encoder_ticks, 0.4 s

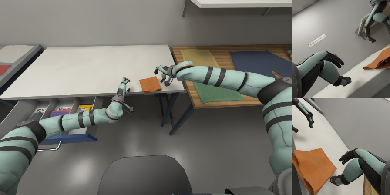R joints 75 58 -71 102 52 -45 65, 608 -110 890, 24 16 -96, 84 46 29, 50, tips 13 8 104, 18 71 105, 4 71 105. L joints 51 45 -71 109 -27 -74 134, 567 79 867, 79 -27 -55, -57 0 -82, 39, tips 13 -13 104, 18 -65 106, 4 -65 105. Torso joints 204. Base. Head -3 45. Camera 164 -5 1313, 57 -4 -82, -5 -100 1
2897,2707,1240,3205,2637,1539,2792,50,13,8,104,18,71,105,4,71,105,2623,2559,1238,3284,1742,1207,3569,39,13,-13,104,18,-65,106,4,-65,105,204,0,0,2048,2014,2561

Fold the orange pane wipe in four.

3020,2612,1132,3048,2944,1564,2493,52,13,8,104,18,71,105,4,71,105,2623,2560,1238,3284,1742,1208,3569,39,12,-13,104,18,-65,106,4,-66,105,204,0,0,2048,2014,2561
